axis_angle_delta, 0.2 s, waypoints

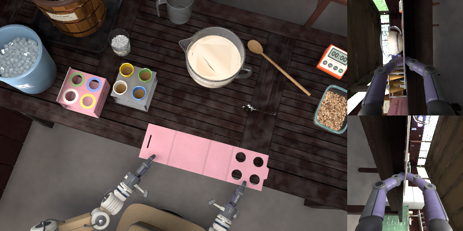R 481 -222 3, 98 -18 0, 0 0 100, 0, tips 0 -6 145, 0 7 146. L 452 151 1, 94 -34 0, 0 0 -100, 0, tips 0 5 146, 0 -8 146. Base. Camera 328 3 1389, 22 9 -97, 35 -94 -1

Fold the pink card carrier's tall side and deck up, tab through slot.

right position: 0.0 0.0 0.2; rotation: -1.00 0.02 -0.01 0.8; thumb: 0.0 2.0 -1.2; index: 0.0 -3.0 -1.9
left position: 0.0 0.0 0.2; rotation: 1.00 -0.02 0.00 1.9; thumb: 0.0 -2.0 -1.2; index: 0.0 3.1 -2.0
base: 0.0 0.0 0.0
